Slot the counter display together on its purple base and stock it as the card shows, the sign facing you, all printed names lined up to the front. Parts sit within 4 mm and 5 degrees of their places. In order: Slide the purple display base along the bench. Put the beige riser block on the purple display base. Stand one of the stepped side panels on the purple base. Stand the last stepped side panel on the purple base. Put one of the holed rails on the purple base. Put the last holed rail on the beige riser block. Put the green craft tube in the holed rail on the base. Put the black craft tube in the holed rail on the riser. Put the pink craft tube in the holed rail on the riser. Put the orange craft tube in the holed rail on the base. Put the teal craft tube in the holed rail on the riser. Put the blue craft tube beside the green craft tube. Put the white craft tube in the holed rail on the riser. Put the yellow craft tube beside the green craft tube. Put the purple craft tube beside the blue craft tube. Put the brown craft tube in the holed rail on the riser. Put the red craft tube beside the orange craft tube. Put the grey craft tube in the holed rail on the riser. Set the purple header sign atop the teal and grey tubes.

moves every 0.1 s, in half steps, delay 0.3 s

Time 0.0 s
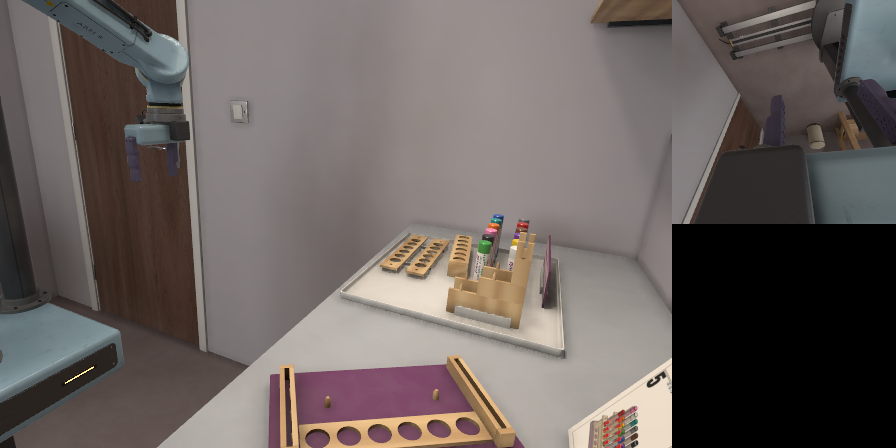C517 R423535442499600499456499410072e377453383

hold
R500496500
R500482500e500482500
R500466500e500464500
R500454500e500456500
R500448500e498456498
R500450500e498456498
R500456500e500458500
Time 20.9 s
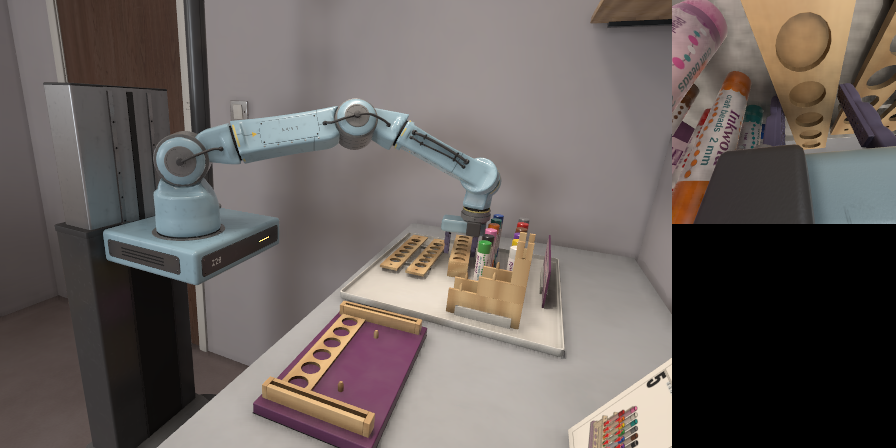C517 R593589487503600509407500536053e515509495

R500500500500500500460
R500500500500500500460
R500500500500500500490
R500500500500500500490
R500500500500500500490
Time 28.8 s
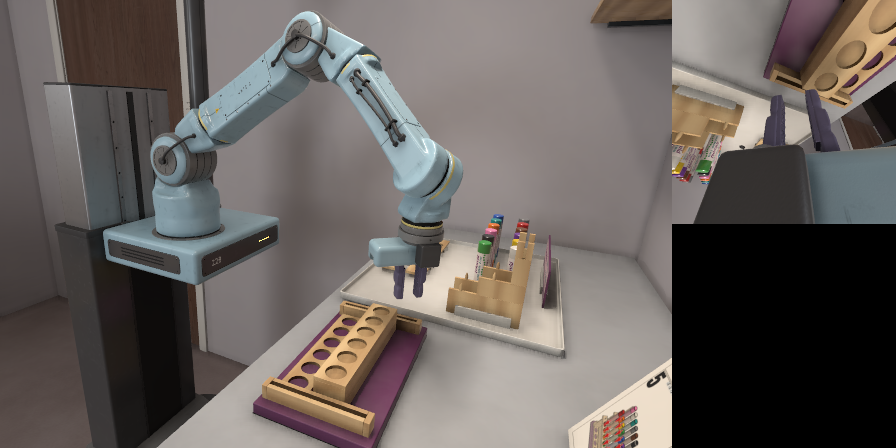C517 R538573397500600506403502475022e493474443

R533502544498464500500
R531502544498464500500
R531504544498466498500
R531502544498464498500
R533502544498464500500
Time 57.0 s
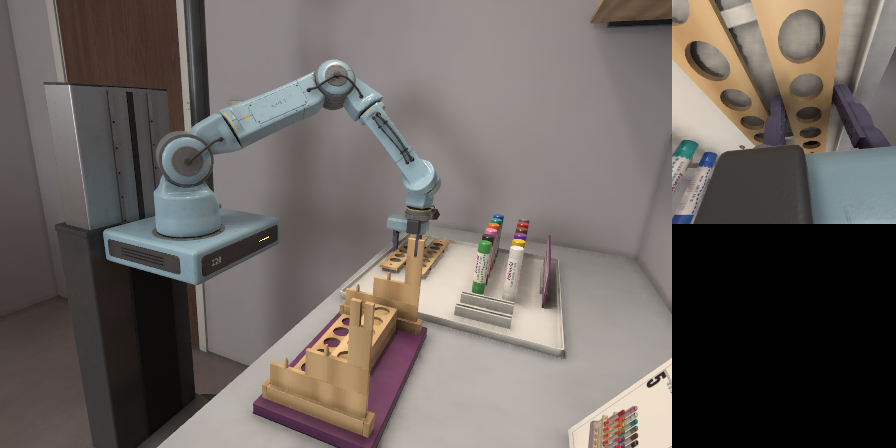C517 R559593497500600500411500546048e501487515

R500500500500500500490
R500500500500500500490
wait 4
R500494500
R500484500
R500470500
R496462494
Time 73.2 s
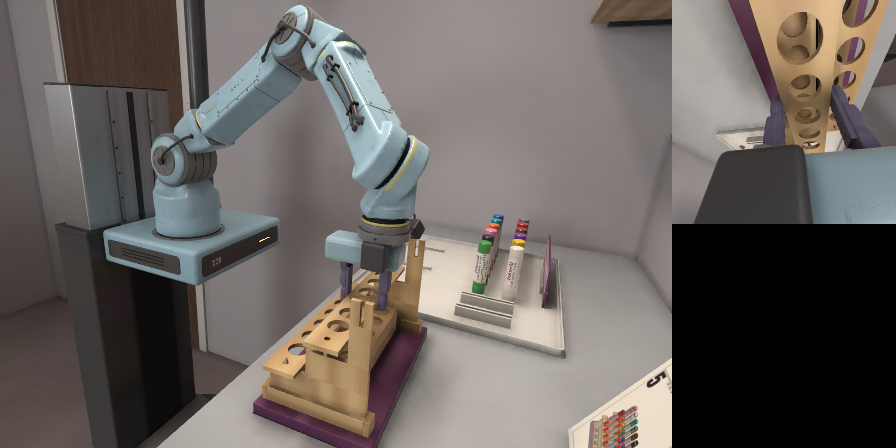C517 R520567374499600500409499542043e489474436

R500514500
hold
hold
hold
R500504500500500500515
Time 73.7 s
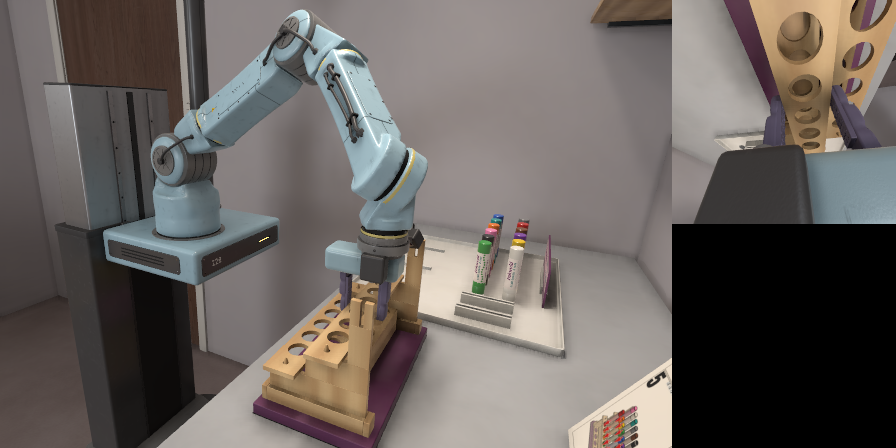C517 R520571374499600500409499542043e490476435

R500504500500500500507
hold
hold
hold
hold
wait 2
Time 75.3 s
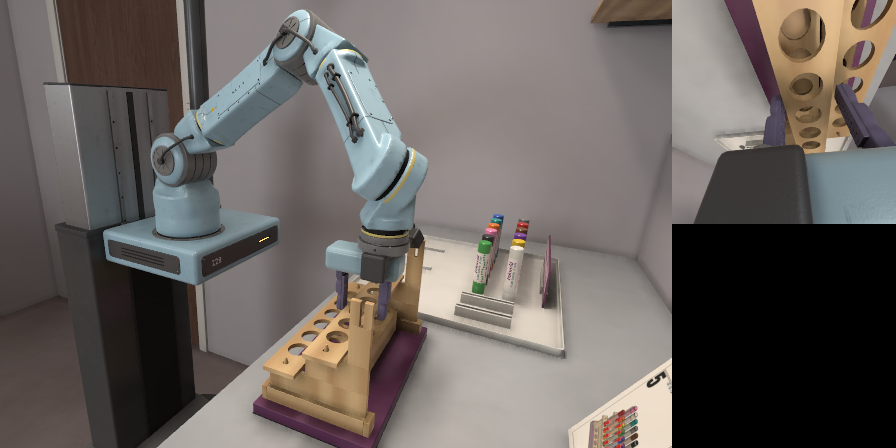C517 R520570374499600500409499542050e490475436

R452468558
R458488581500502500500
R479508594
R495524597500502500500e505478560
R505530596
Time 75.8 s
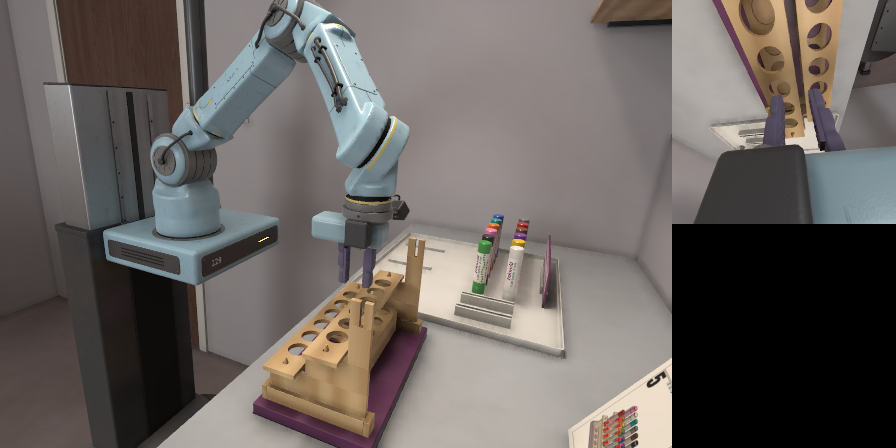C517 R514561382500600500409500542020e486466442

R509532594500502500500
R511532593502502500500
R509532598502502500500
R509532594500502500500
R511534595
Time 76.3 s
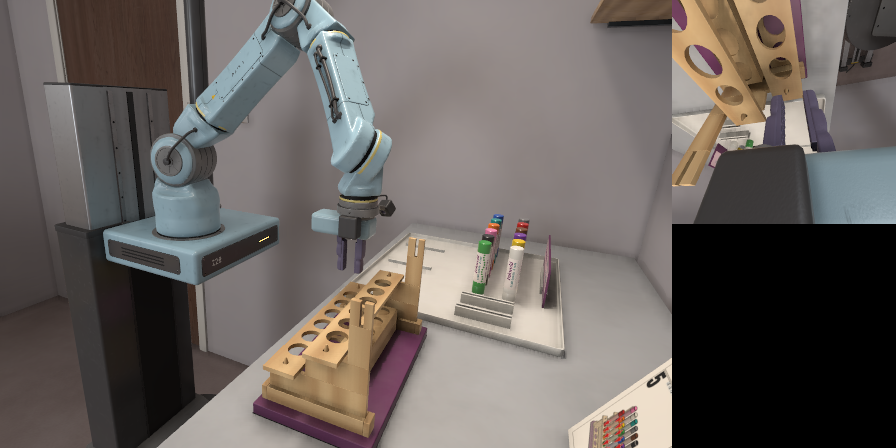C517 R514568409500600500410500544019e486459458

R511532595500502500500
R509530592
R508528584
R507522564
R505514538
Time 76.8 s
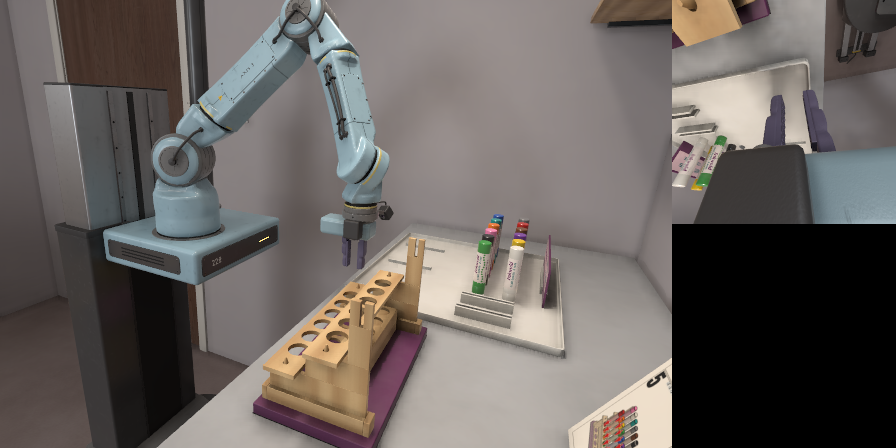C517 R517577435500600499411500545019e488459472

R501506518
hold
hold
hold
hold
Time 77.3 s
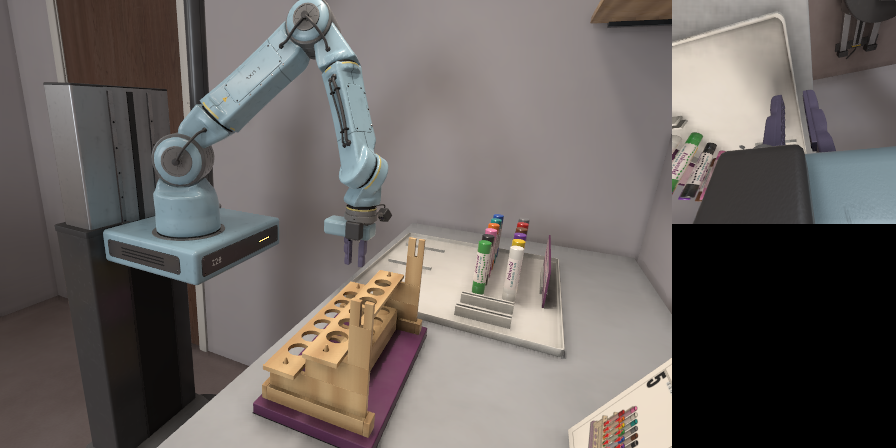C517 R518581447500600499411500545019e490460480

B500507500
B500520500
R502500504500502500500 B500534500
B500545501
B500552501
B501557501
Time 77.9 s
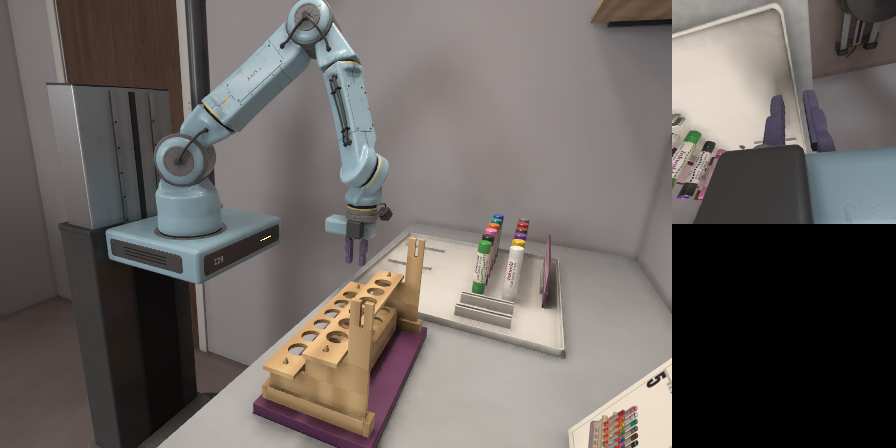C517 R519581450500600500411500545019e492460483

B501558501
B500554501
R498500498 B500546500
B501537500
B501525500
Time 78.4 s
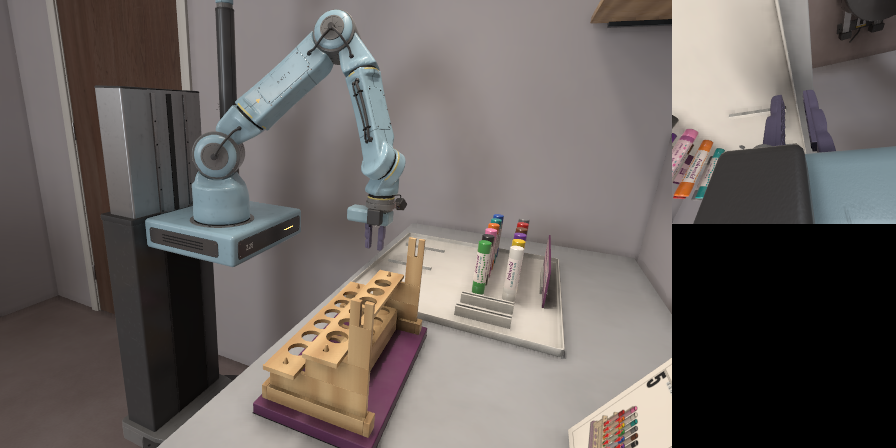C517 R533581477500600500411500546019e504460509

B500511500
hold
hold
hold
hold
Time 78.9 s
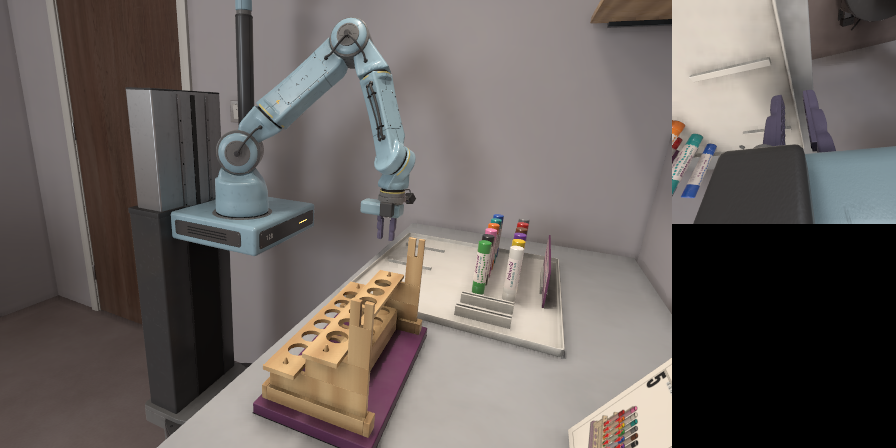C517 R540581493500600500411500546019e512460525

hold
R500510502
R502520504
R504532506
R502540506
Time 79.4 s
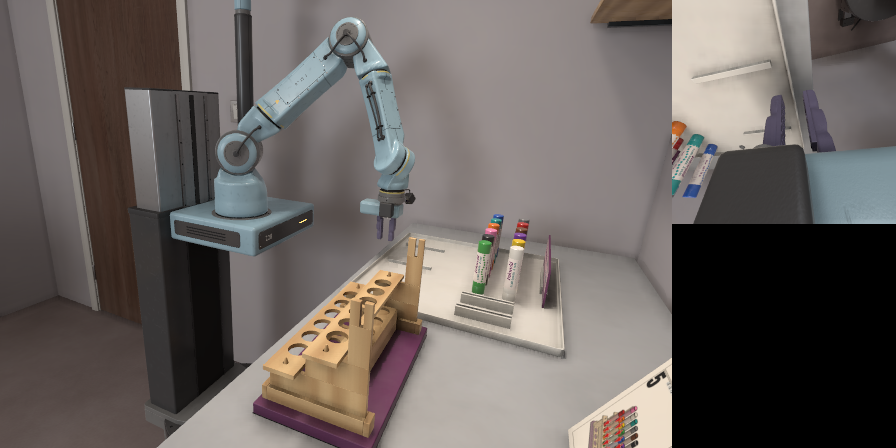C517 R540581492500600500411500546019e512460525

R502540502
R498536502
R490520507
R479506510
R475500512
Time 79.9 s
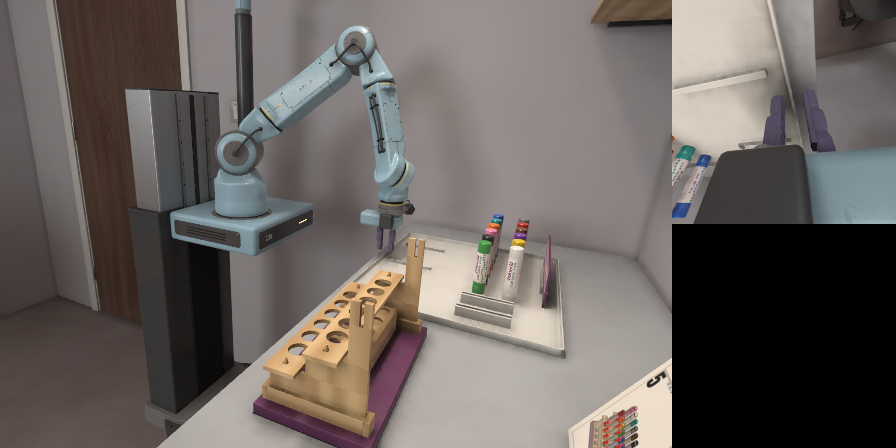C517 R541590493500600500411500546019e517466522

R473500514
R473500514
R473500514
R477500512
R481500509
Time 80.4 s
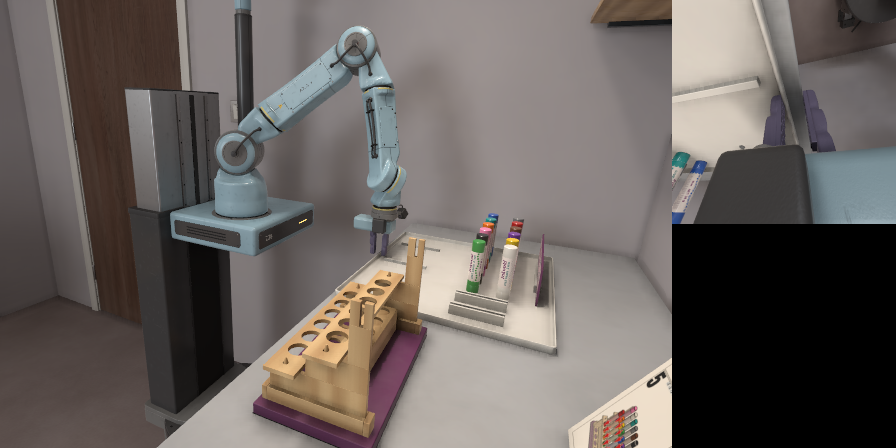C517 R536593496500600500411501546019e517465519

R488500507
hold
hold
hold
R502496500
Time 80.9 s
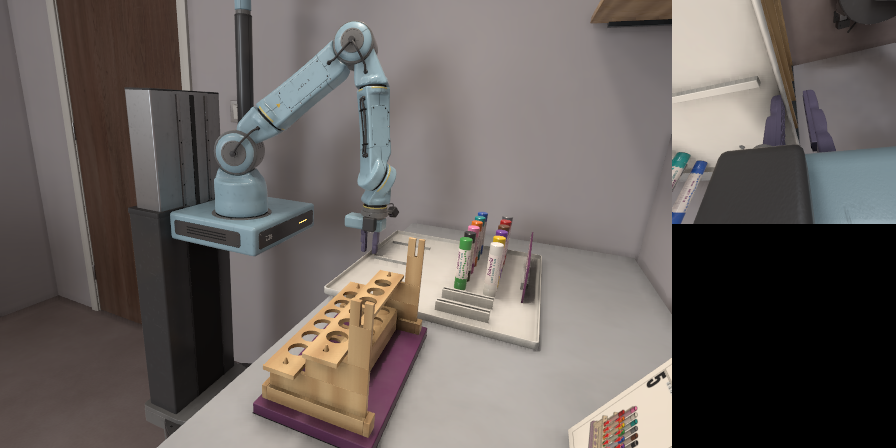C517 R531593499500600500411501546019e514463517

R506490498
R506474498
R506464496500498500515
R519462481500484500500
R535468463500470500500
R543472455500466500500
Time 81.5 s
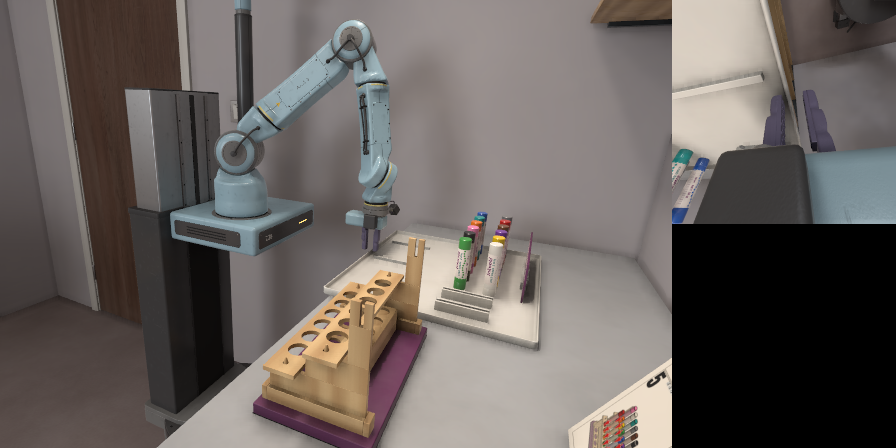C517 R531590498500600500411500546019e513462520

R545470454500464500500
R545470454498462500500
R545470454498462500500
R545470456500464500500
R545470454500464500500
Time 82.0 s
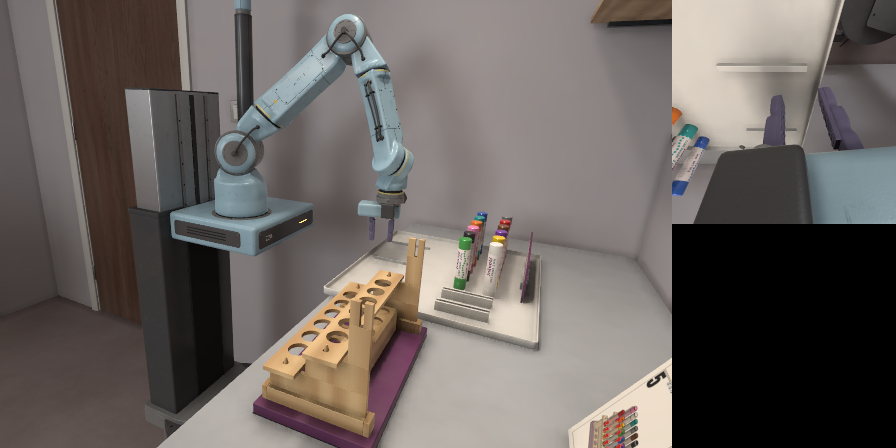C517 R540580489500600500402500521034e511459520

R545472454500464500500
R543472457500464500500
R541472459500464500500
R539474461498464500500
R535478463498462498500
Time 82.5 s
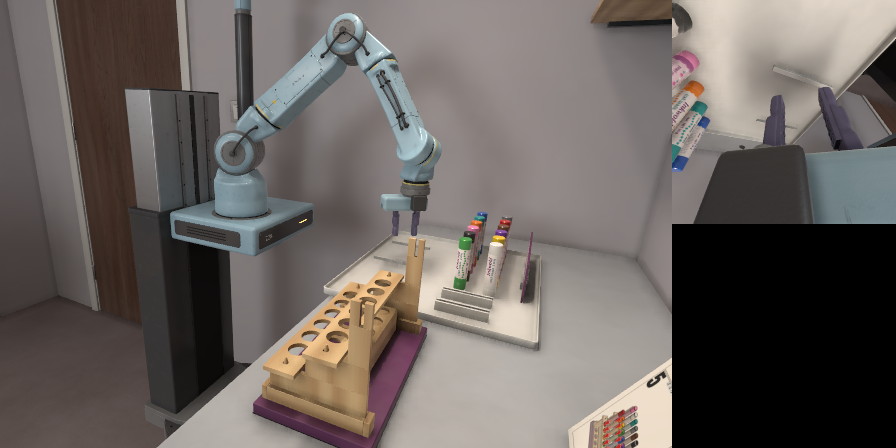C517 R552572477500600500401500486034e511460513

R532482468500464498500
R537482461500464500500
R549482452500464500500
R554484446500466500500
R554486444500468500500
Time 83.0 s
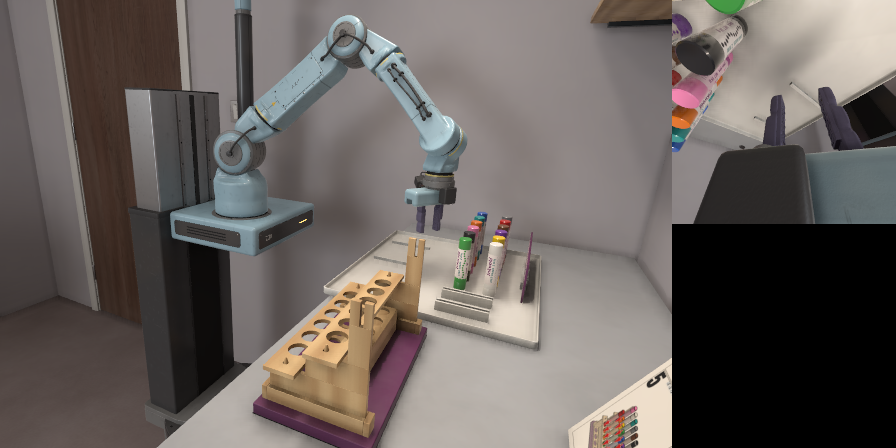C517 R563565466500600500412500452034e512463504

R541492459500476500500
R524498476500484498500
R511500489500492498500
hold
hold
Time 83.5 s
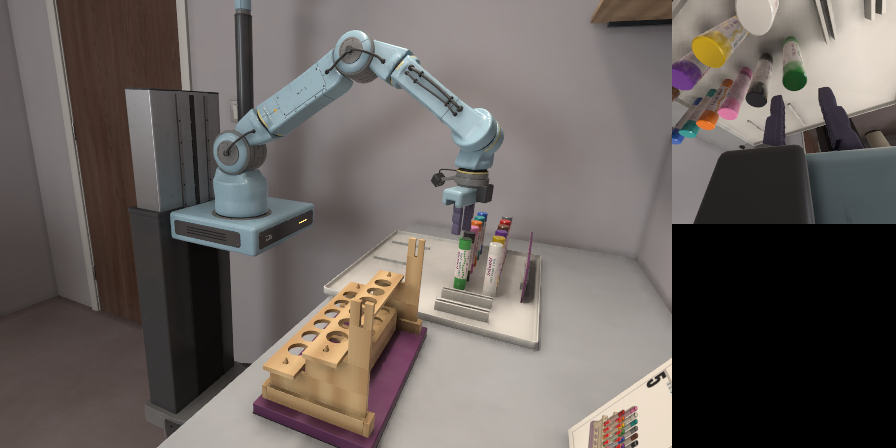C517 R576562453499600500431500428034e516472494

hold
hold
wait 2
R498512502
R498524502500500502500
R500532502
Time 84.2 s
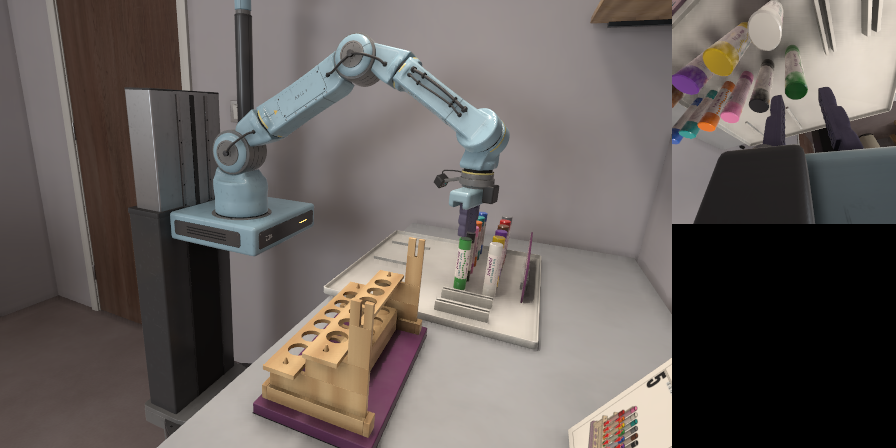C517 R577562451500600500433500426034e517474492

R500536502500500502500
R498528500
R498516498
hold
hold
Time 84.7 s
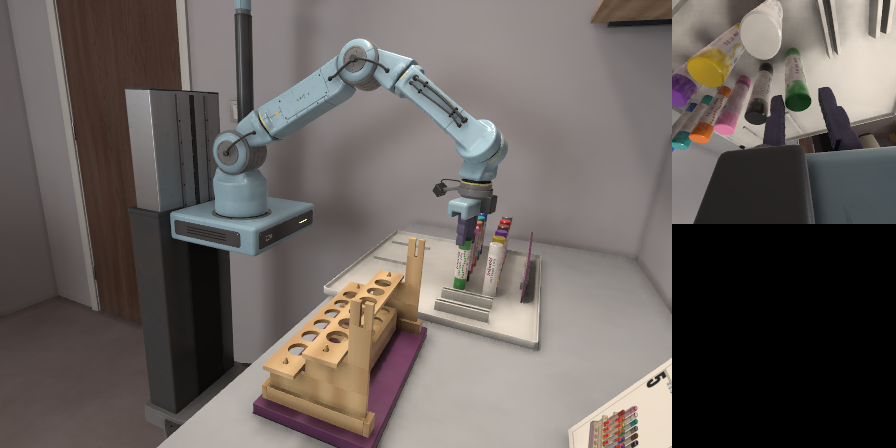C517 R577568452499600500433499426034e519477492

R500500500500500500465
hold
hold
hold
hold
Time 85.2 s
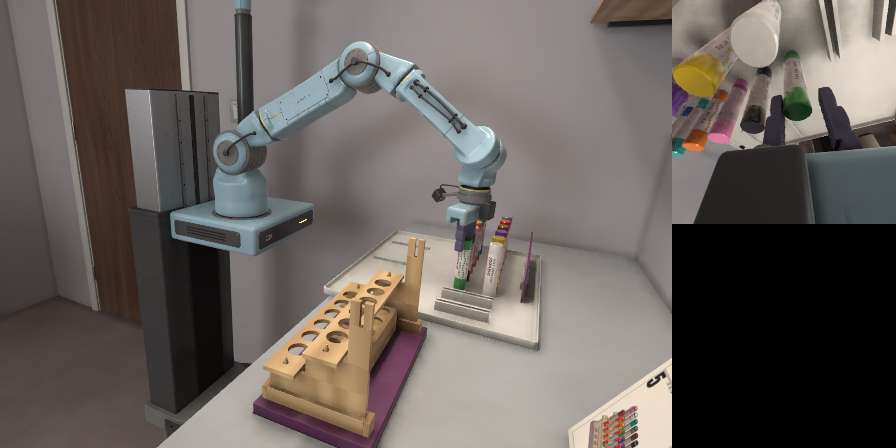C517 R576570452499600500433499426034e519478491

hold
R500494500
R500484500
R500468500
R494454498
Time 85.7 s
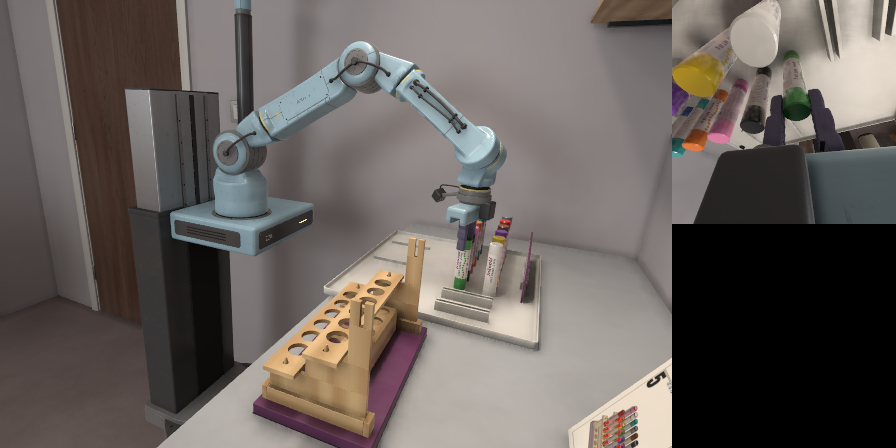C517 R576570452499600500433499426025e519478491

R461448485500508500500
R425450470500516500500
R409450459500518500500
R411454459500516500500
R414458450500516500500
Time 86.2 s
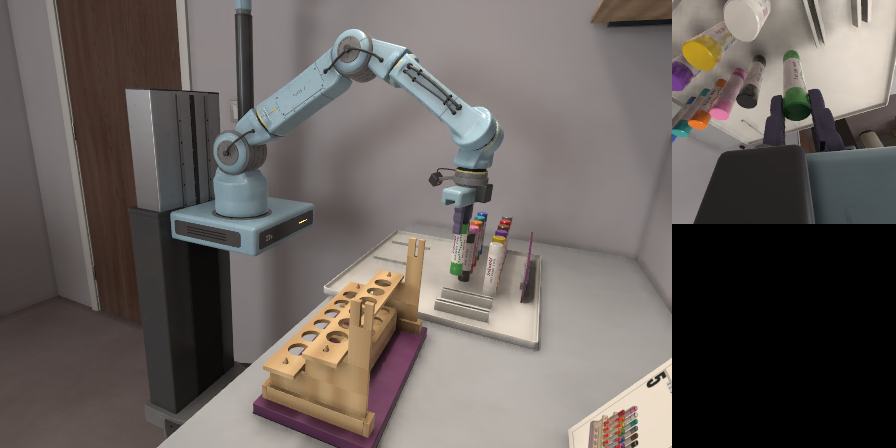C517 R571559449499600500430499428025e515471492

R413462440500518500500
R417470434500520502500
R420474430500520502500
R424476426500518500500
R424478424500518500500
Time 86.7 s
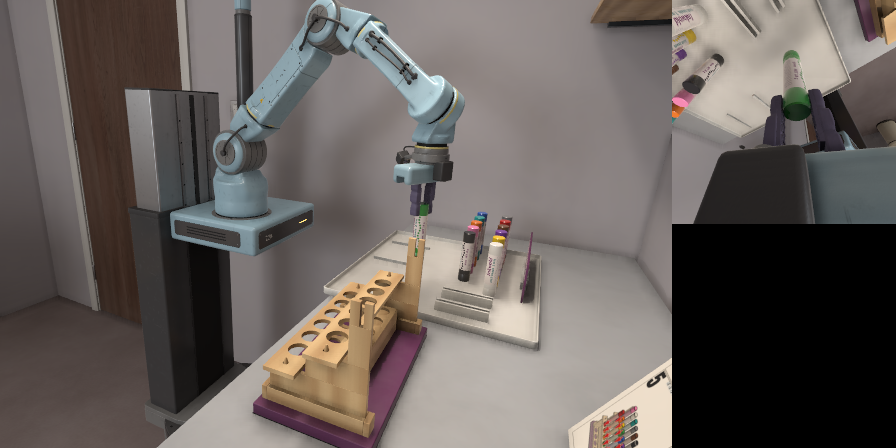C517 R546548435500600500419500442025e500457489

R424480422500518500500
R424480424500518500500
R424484420498522500500
R429492417498522500500
R439508414500520500500
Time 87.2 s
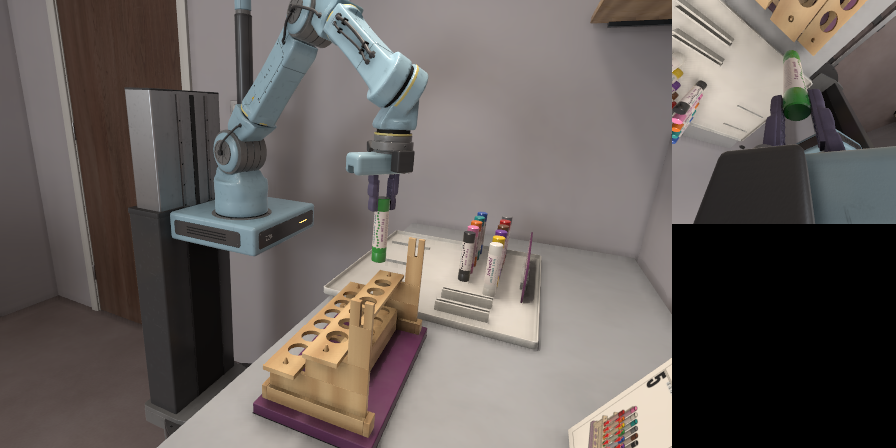C517 R525541415499600500410500457025e490455480

R447522410500518500500
R459538409500518498500
R472546416500516498500
R483540437498512500500
R491526461498508500500
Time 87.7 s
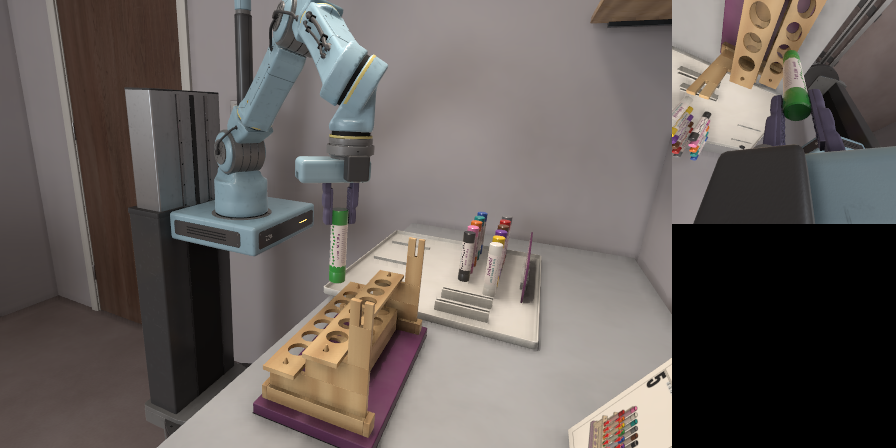C517 R507543391499600500403500475025e485461466

R497512482
hold
hold
hold
hold
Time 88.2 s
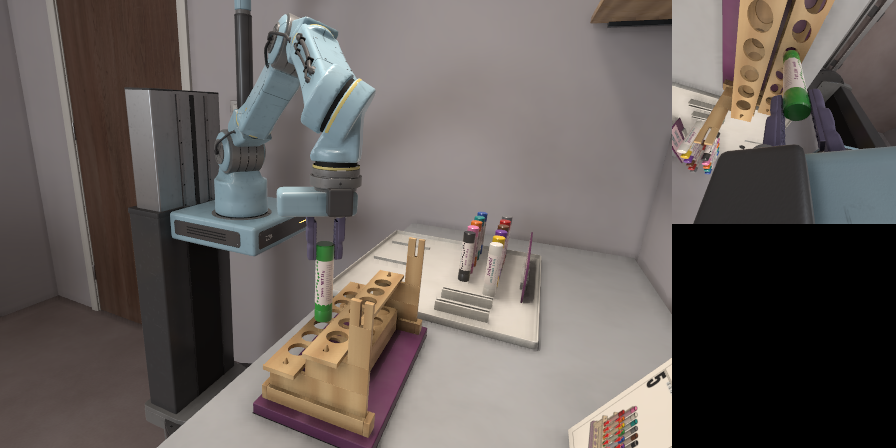C517 R504551379500600500401500483025e484473454

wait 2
R496504504490500497500e505482518
R495508510481502493500
R497510510483502493500
R496512504492500497500
R497512508
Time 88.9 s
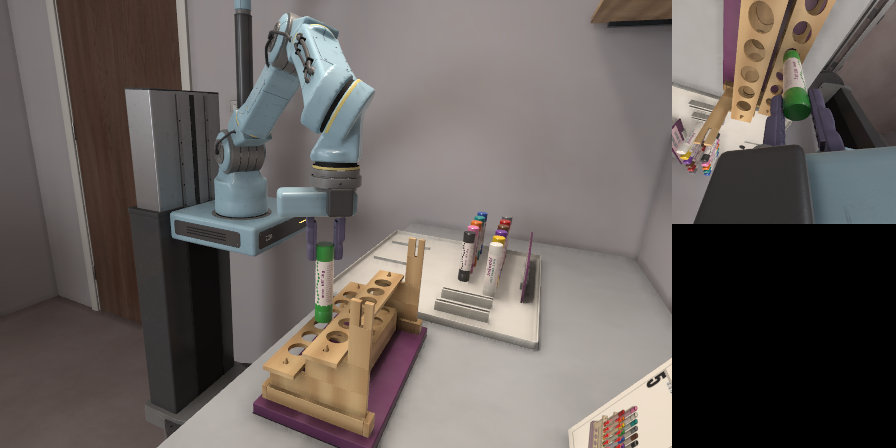C517 R504551379501600497401500483025e485472455

R497506512
R500506502506500502500
R503512490512500505500
R505526486515500507500
R505538486514500505500
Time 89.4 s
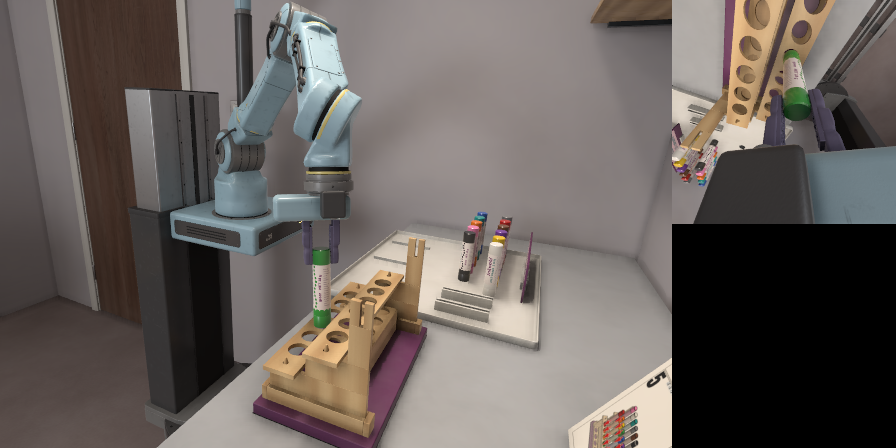C517 R503554382504599489401502483025e484467459

R503544490510500503500
R502544496
R500532500
R500520500
R500512500
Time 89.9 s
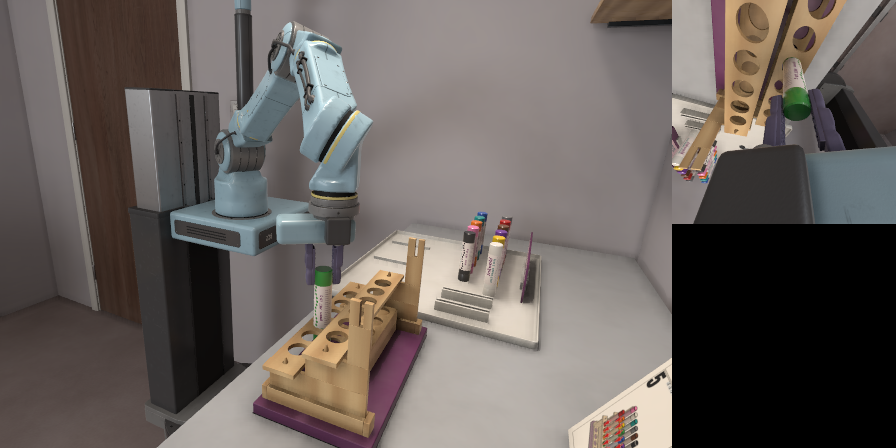C517 R504562379499600501401500484025e486478451

R500506500
hold
hold
R500500500500500500515
R500500500500500500508
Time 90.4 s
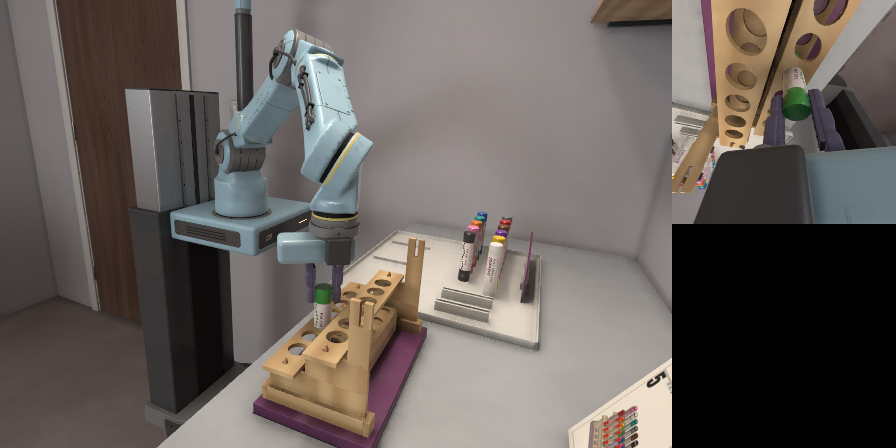C517 R504567379499600501401500483025e487480450

hold
hold
hold
hold
R502496502
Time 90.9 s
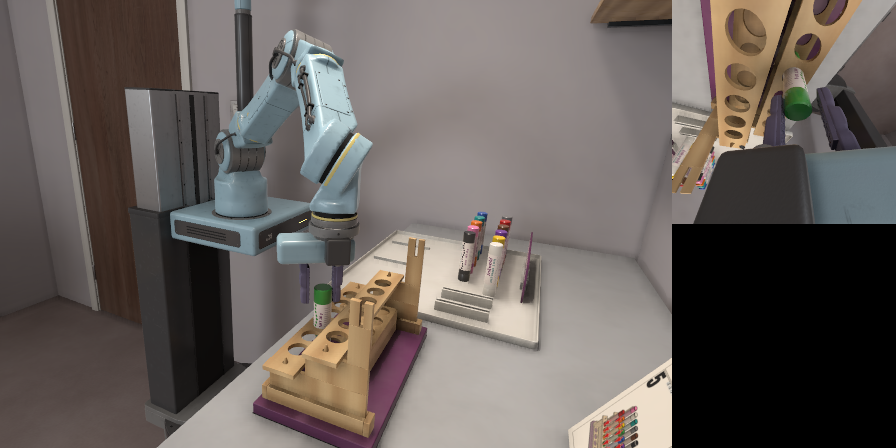C517 R504567379499600501401500484033e487480450

R504490502
R504470502
R506452506500498498505
R529454532498492498500
R553468560498484498500
R568480575498482498497
R566484577496484498500
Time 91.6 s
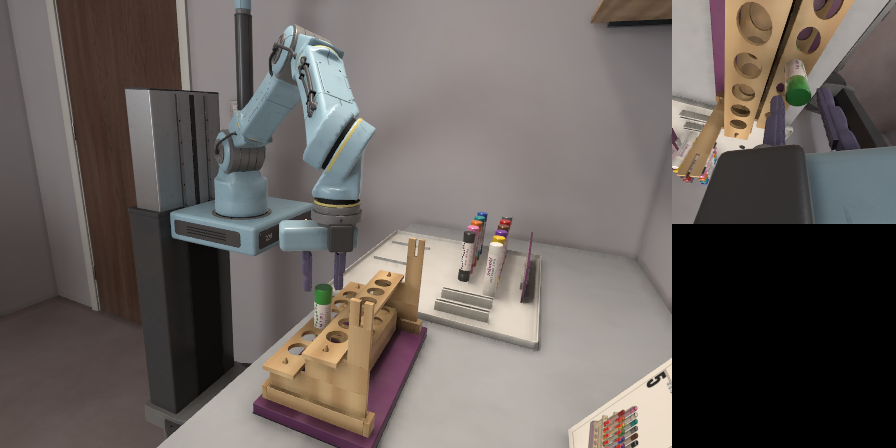C517 R505561379500600501401500483034e487477452

R566488577496484498500
R568494575498480498500
R568502575498478498500
R566506575496478498500
R568508579496478498500
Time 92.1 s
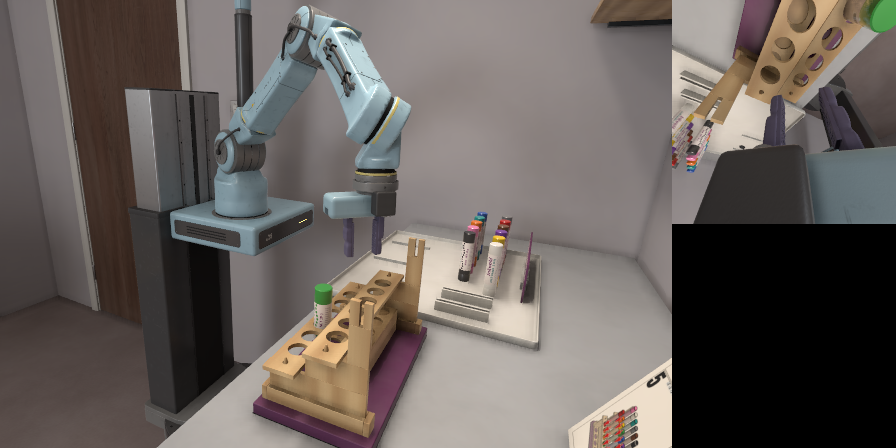C517 R521555398502600497405501468035e492466467

R568508577498480498500
R568510577498482498500
R566510575498482498500
R566508575498480498500
R568508577496480498500
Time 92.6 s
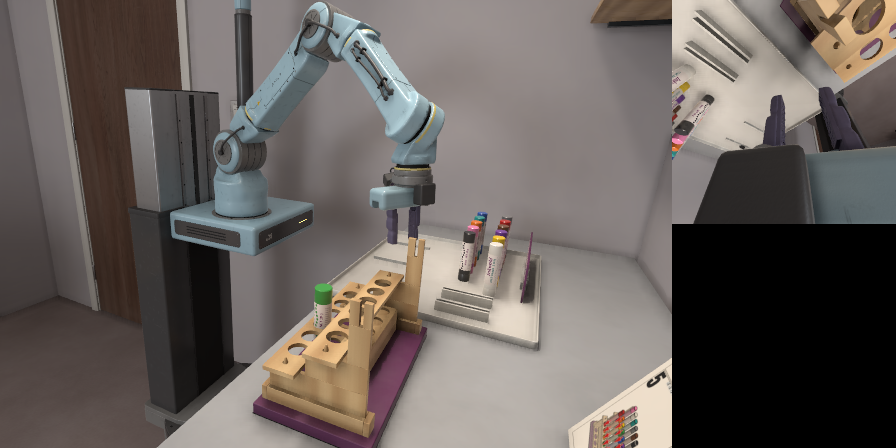C517 R540556420505600495414501449035e499462479

R568510577496482498500
R568510579498482498500
R568510577498480498500e530512546
R566508575496480496500
R566508575496482496500
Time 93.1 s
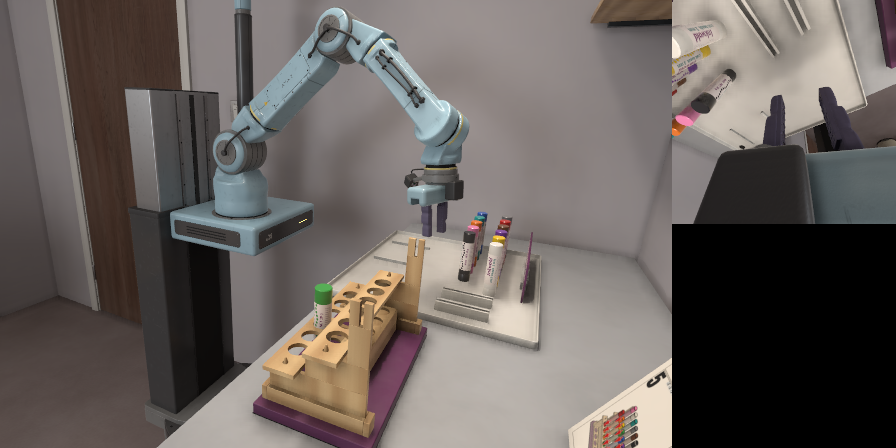C517 R559559441507600493424501434035e506462491

R557508566498484498500
R544508551498488498500
R529504532498492498500
R513500515500496500500
hold
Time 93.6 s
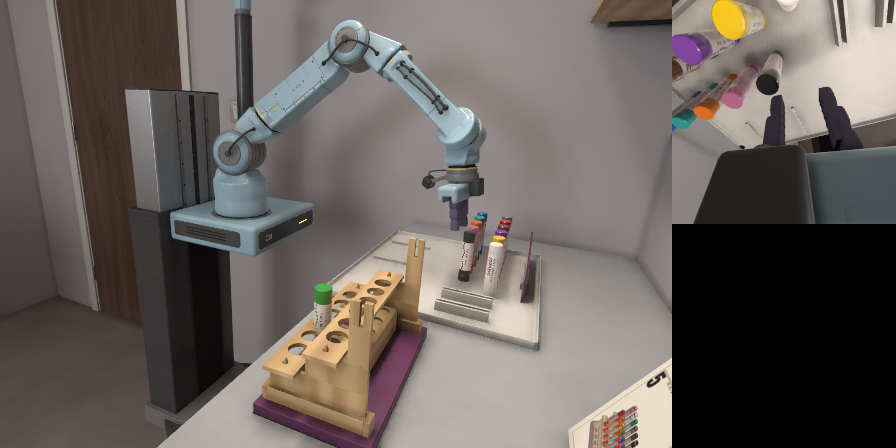C517 R577561461510599492437500422035e514466502

hold
hold
hold
hold
hold
R508504493
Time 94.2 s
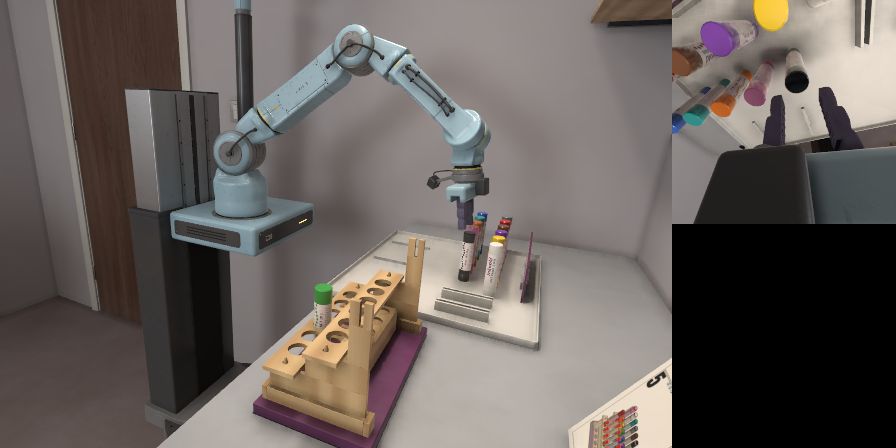C517 R581562465511599492440500420035e515467504

R515510487500500502500
R511520489
R504526496
R500528498
R500524498
R500518498
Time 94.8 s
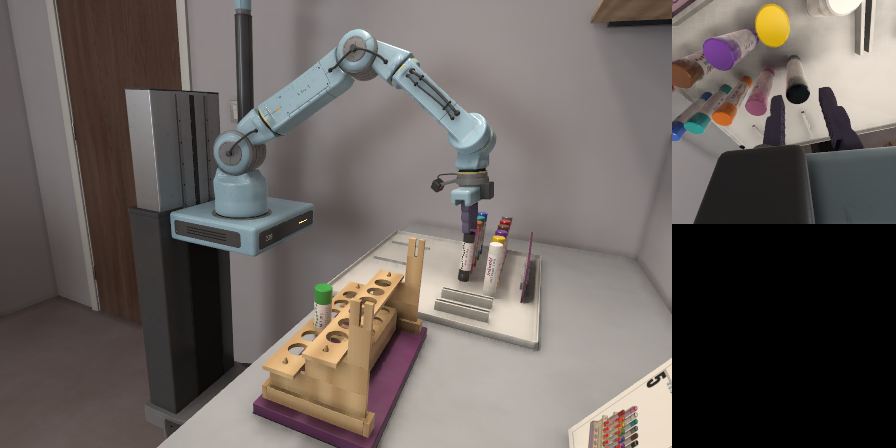C517 R583564463510599492440499420035e518470503

R498512500
hold
R500502500
R500500500500500500465
hold
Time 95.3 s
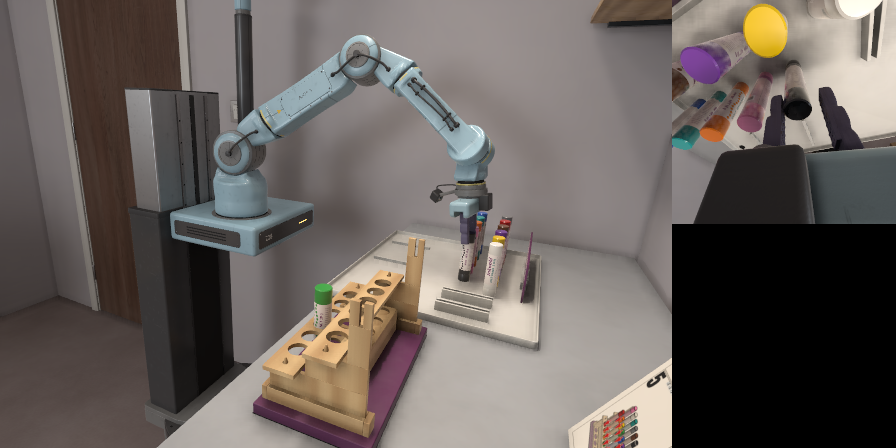C517 R582570463510599492440499420035e519473502

hold
hold
hold
hold
R500492500
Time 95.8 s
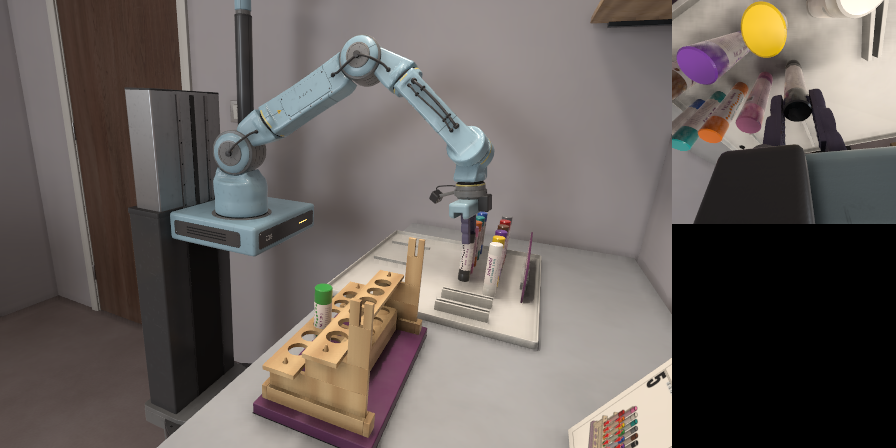C517 R582570463510599492440499420025e519473501

R500482500
R500468500
R494458496
R464462477500498500500
R432474453500496500500
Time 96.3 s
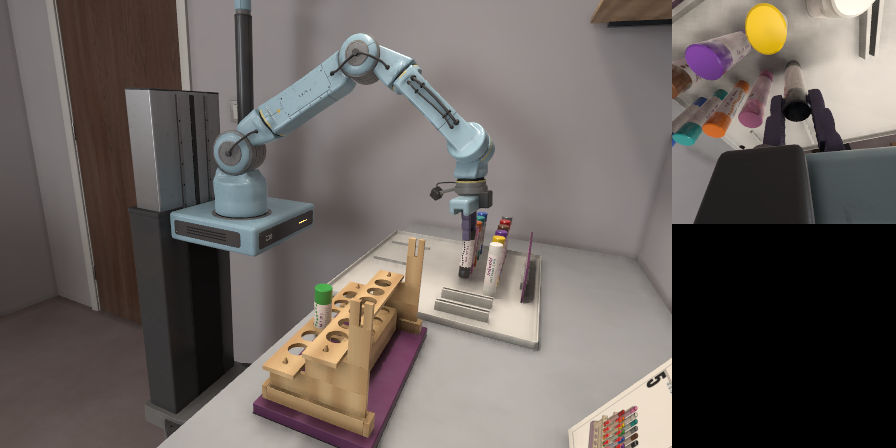C517 R582568463510599492440499420025e519472502

R417478442500496500500
R417476442500496500500
R421474440500496500500
R425472434500496500500
R431470431500496500500
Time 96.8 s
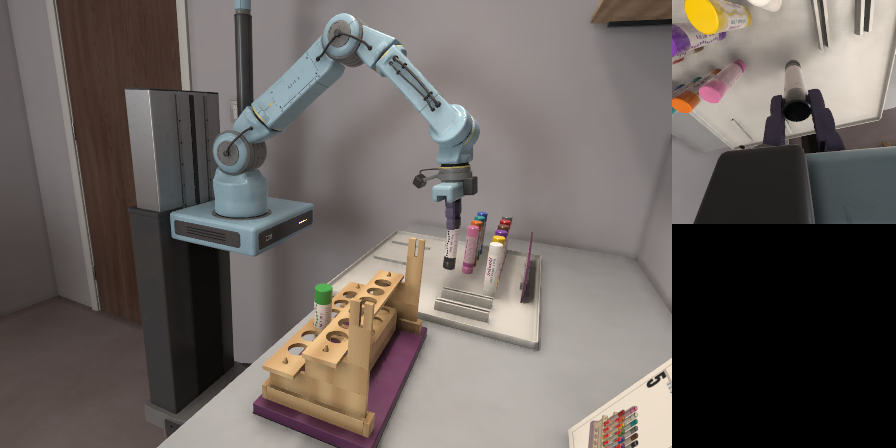C517 R568559453511599492442500418025e509463498

R434468427500494502500
R440466424
R444466424500496500500
R444464422
R444466422500496500500
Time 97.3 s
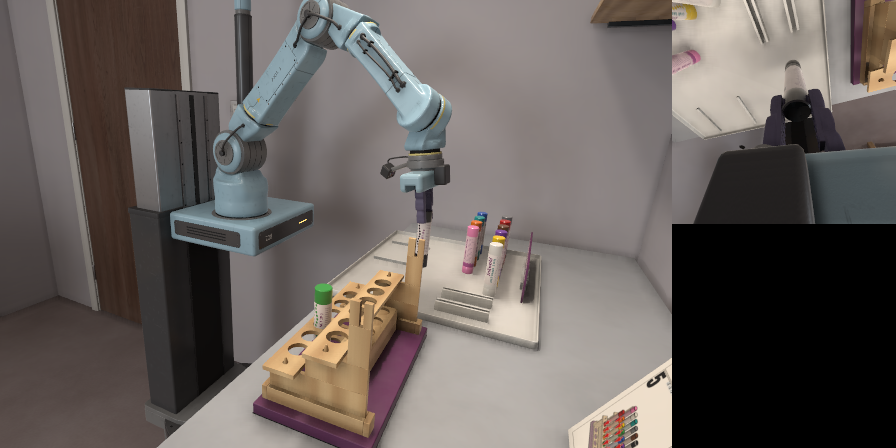C517 R548551434511599493446500416025e496455488

R444466422500494500500
R444466422
R442464420498496500500
R446466422
R446468420500496500500
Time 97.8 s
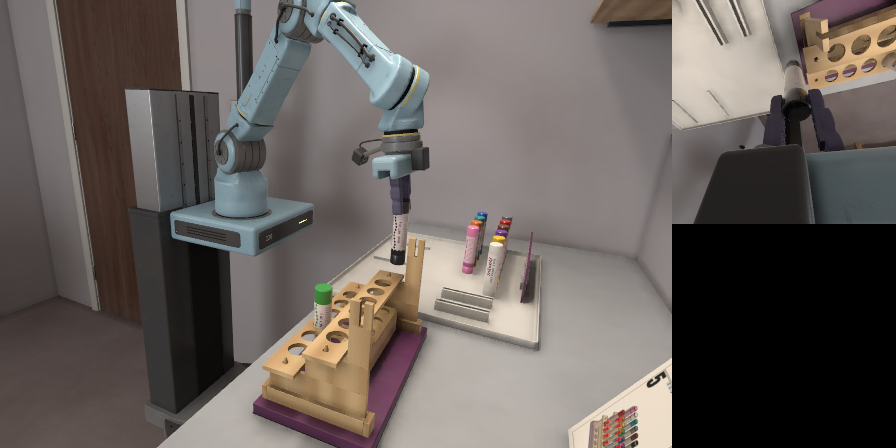C517 R532541413511599493450500414025e486454477

R446472418500494500500
R449484416500494498500
R453494409
R461512407500496500500
R471526408
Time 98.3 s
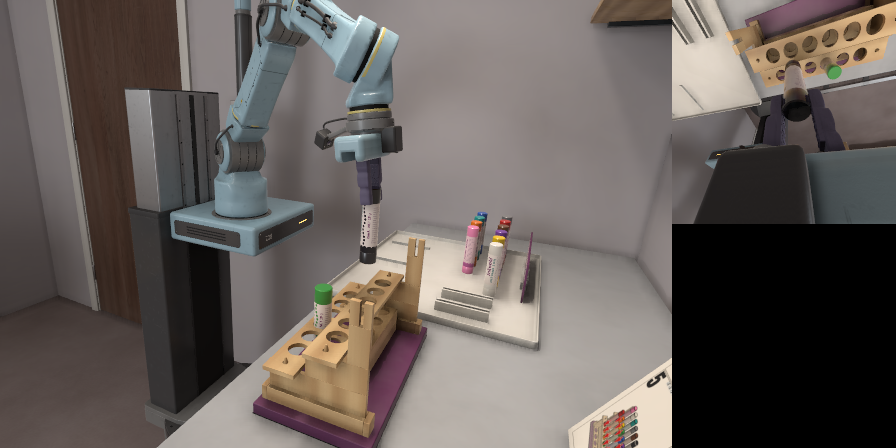C517 R517533391512599494454500411025e478457466

R479538411498496500500
R482540419
R487532441500498498500
R493520464500498498500
R497508482
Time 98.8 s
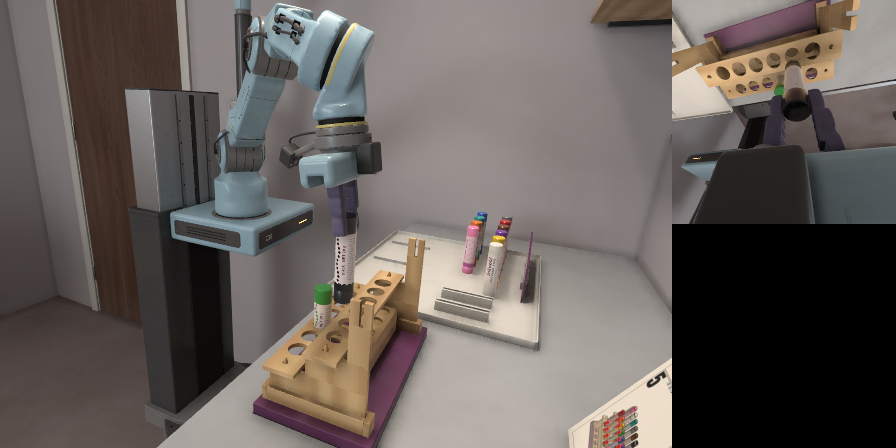C517 R508538366512599494457500410025e475475447

hold
hold
hold
hold
hold
hold
